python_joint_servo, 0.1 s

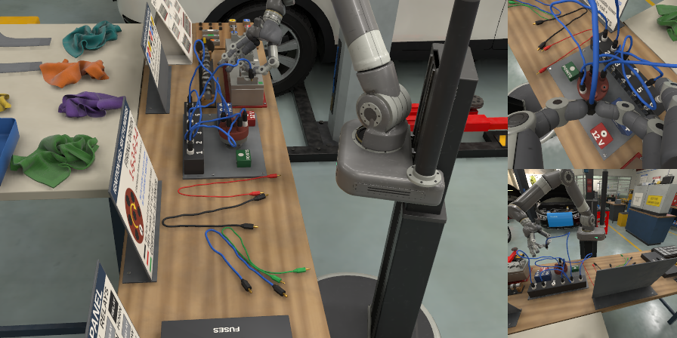R joints 35 28 -21 99 11 103 -82, 474 -260 239, 25 62 -74, 93 -38 0, 9, tips 0 -18 157, 30 94 177, 0 14 160, -30 95 176. Torso joints 811. Base. Camera 198 1501 1171, 11 -79 -60, -99 -17 3
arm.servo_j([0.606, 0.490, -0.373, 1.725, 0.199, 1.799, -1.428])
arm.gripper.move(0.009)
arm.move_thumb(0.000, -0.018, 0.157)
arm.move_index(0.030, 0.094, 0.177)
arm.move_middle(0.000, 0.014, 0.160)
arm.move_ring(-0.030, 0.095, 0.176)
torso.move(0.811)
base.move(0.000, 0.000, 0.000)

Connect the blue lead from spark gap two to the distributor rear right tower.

arm.servo_j([0.660, 0.608, -0.311, 1.648, 0.208, 1.871, -1.535])
arm.gripper.move(0.000)
arm.move_thumb(0.000, -0.004, 0.149)
arm.move_middle(0.000, -0.010, 0.144)
arm.move_ring(-0.030, 0.095, 0.177)
